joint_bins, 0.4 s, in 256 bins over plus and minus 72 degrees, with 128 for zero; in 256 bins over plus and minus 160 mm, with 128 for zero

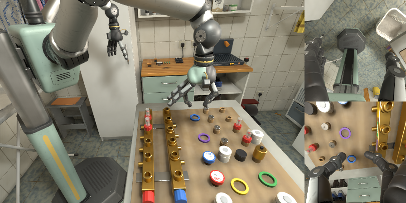R joints 12 125 -30 97 -70 32 -42, 321 -654 175, -1 0 -100, -66 75 1, 38, tips 0 -29 144, 23 102 129, 0 27 147, -23 102 129. L joints 136 5 -106 106 -65 41 -77, 408 -47 239, 0 0 -100, 0 -100 0, 126, tips 0 76 145, 23 -74 147, 0 -74 147, -23 -74 147. Torso joints 737. Base. Camera -132 -881 482, 60 61 -52, 70 -71 -4

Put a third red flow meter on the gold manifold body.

78 129 151 90 141 144 90 78 128 128 128 128 128 128 128 128 128 128 128 128 128 128 128 128 128 128 128 255 128 128 128 128 128 128 128 128 128 128 128 128 128 128 128 128
